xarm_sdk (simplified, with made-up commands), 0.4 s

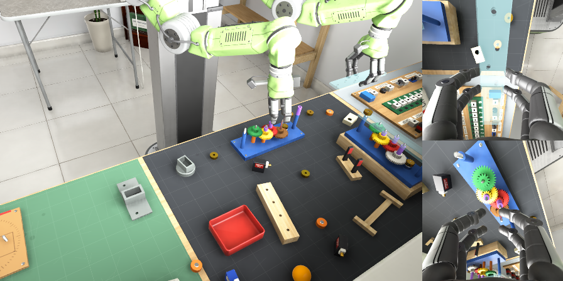R 439 41 115, 9 15 -98, -86 52 0, 22, tips 19 -19 146, 18 19 147, -18 19 147, -18 -19 146. L 427 396 149, 0 -1 -100, -100 1 0, 38, tips 19 26 146, 18 -27 146, -18 -27 146, -18 26 145. Base. Camera 952 -526 688, -61 39 -69, 50 87 6
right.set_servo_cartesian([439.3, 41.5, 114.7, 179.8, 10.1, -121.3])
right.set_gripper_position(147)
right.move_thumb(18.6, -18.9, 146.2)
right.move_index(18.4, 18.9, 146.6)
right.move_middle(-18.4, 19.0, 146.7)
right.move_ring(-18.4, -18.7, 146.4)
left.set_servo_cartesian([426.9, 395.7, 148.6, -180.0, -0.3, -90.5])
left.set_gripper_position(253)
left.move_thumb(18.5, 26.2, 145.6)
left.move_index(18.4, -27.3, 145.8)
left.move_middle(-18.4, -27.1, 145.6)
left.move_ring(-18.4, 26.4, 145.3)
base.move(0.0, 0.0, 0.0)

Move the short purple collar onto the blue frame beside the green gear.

right.set_servo_cartesian([441.2, 21.7, 108.8, 180.1, 10.0, -124.2])
right.set_gripper_position(146)
right.move_thumb(18.6, -19.2, 146.2)
right.move_index(18.4, 19.0, 146.5)
right.move_middle(-18.4, 18.2, 146.0)
right.move_ring(-18.4, -18.4, 145.7)
left.set_servo_cartesian([426.9, 396.2, 148.7, -180.0, -0.2, -90.5])
left.set_gripper_position(153)
left.move_thumb(18.5, 3.1, 136.9)
left.move_index(18.4, 7.3, 131.0)
left.move_middle(-18.4, 7.4, 131.7)
left.move_ring(-18.4, -7.0, 131.5)
base.move(-0.2, 0.1, 0.0)
